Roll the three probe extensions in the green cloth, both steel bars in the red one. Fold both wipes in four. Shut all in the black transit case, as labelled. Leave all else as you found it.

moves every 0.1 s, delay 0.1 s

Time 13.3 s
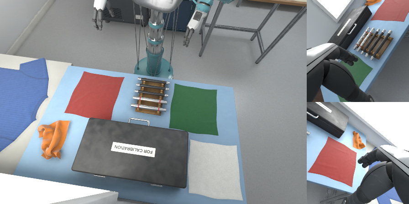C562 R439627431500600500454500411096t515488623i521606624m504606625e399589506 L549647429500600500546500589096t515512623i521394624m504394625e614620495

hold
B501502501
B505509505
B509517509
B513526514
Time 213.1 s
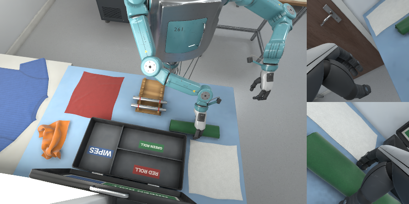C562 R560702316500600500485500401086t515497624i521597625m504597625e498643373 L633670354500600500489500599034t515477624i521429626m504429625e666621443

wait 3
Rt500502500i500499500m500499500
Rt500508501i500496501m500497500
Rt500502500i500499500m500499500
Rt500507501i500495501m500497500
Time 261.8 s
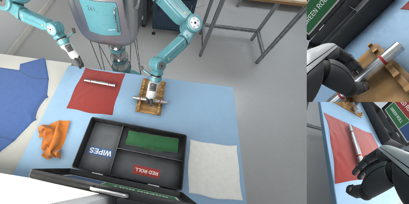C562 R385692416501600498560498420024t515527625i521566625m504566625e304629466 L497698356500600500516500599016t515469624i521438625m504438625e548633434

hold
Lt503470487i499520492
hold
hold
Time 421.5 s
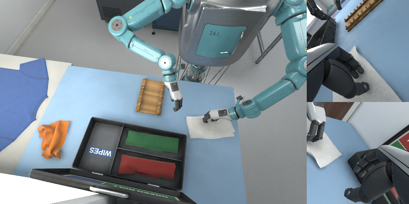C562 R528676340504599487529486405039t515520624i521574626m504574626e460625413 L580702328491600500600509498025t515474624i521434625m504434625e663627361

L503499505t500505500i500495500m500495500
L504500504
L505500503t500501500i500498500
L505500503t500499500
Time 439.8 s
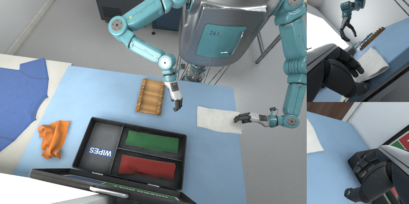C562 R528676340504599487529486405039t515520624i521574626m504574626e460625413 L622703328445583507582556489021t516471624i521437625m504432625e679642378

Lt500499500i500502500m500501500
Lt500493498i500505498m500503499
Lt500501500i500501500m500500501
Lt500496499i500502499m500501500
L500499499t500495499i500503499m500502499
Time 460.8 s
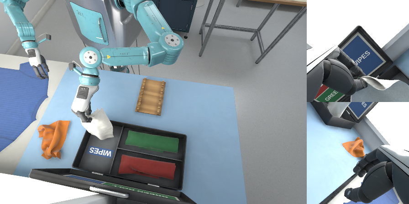C562 R354675383505598483525482405039t515520624i521574626m504574626e304630474 L436637303496597475517526595000t514465624i520452625m503454624e512605362

R518499488499491500500 L499503499504500500500
R518498489499491500500 L500503499504500499500
R517499489499491500500 L500503499504500499500
R517499489499490500500e504496482 L500503499504500499500
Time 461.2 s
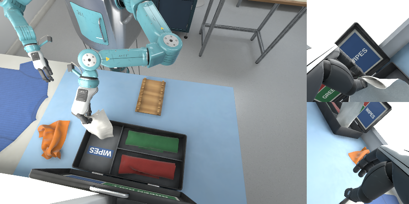C562 R362675378507598483538481409039t515520624i521574626m504574626e306631467 L436638303496598480517520597000t514465624i520452625m503454624e511605361

R517499489499490499500 L500503499503500499500
R517499489499491499500 L500503500503500500500
R516499490499492500500 L500503500504500500500
R514498491499493500500 L500502499503500500500
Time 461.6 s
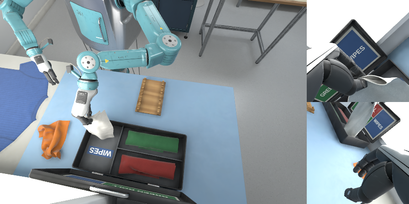C562 R369674373510598482550480416039t515520624i521574626m504574626e308630459 L436639303497599486517515597000t514465624i520452625m503454624e510605361

R510499493500494500500 L500501499502500499500
R507500496500496500500 L500501499
R504500498 L500501500501500500500
hold
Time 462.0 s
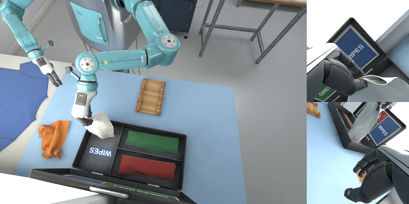C562 R372674371511598483555479419039t515520624i521574626m504574626e309630456 L436640303498599488517512598000t514465624i520452625m503454624e509605360

hold
hold
hold
hold
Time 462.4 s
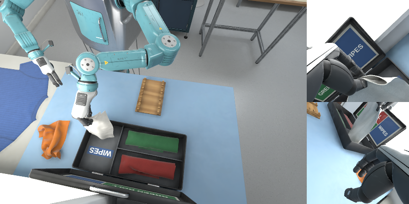C562 R372674371511598483555479419039t515520624i521574626m504574626e309630456 L436640303498599488517512598000t514465624i520452625m503454624e509605360

hold
hold
hold
hold
hold
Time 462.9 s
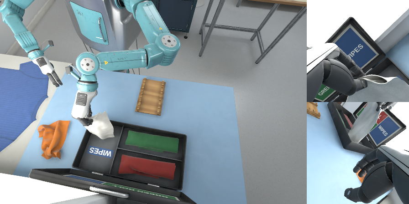C562 R372674371511598483555479419039t515520624i521574626m504574626e309630456 L436640303498599488517512598000t514465624i520452625m503454624e509605360

L500501499
L500503498
L499506496
L499508495501500500500
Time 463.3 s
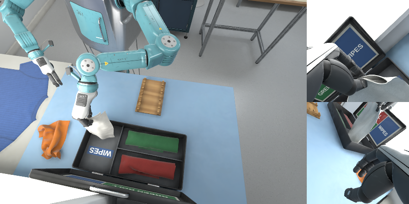C562 R372674371511598483555479419039t515520624i521574626m504574626e309630456 L436641302498599488517512598000t514465624i520452625m503454624e509605360

L499509494
L499510493501500500500
L498510492
L498510492
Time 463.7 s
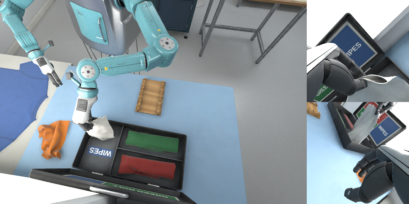C562 R372674371511598483555479419039t515520624i521574626m504574626e309630456 L436645299498599490517511598000t514465624i520452625m503454624e507607360

L499510492
L499509491
L499509491501500499500
L498509491
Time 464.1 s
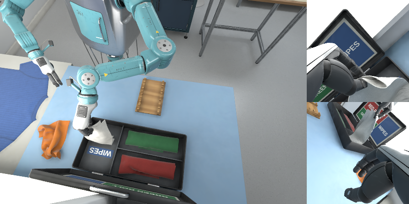C562 R372674371511598483555479419039t515520624i521574626m504574626e309630456 L435649295498600490517510598000t514465624i520452625m503454624e505609359

L498509491
L498509492
L499509492
L499509491
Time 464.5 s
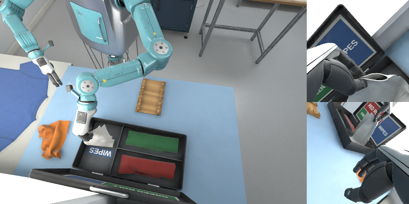C562 R372674371511598483555479419039t515520624i521574626m504574626e309630456 L434653292499600491518509598000t514465624i520452625m503454624e502610358

L498509491
L498509491
L499509492
L499507493
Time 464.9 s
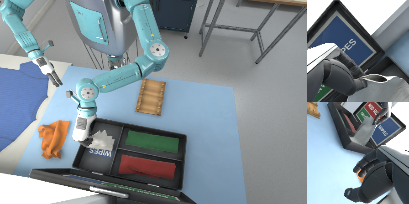C562 R372674371511598483555479419039t515520624i521574626m504574626e309630456 L434657288499600491518509598000t514465624i520452625m503454624e500612358

L499505495
L500504497501500500500
L500502498
hold
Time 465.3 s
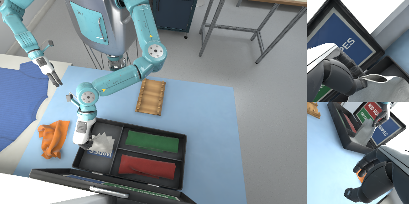C562 R372674371511598483555479419039t515520624i521574626m504574626e309630456 L434659286499600492518508598000t514465624i520452625m503454624e498612357

hold
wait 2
L499502499
L499503497499500500500
L499505496499499500500
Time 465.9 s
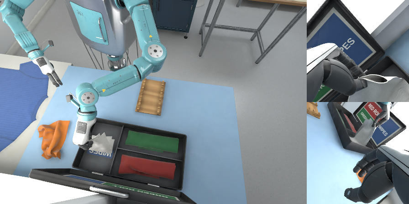C562 R372674371511598483555479419039t515520624i521574626m504574626e309630456 L433659286498600491518509598000t514465624i520452625m503454624e498613357

L499507494498499500500
L499509492498499501500
L498509491498499501500
L498509491498499500500e494501499
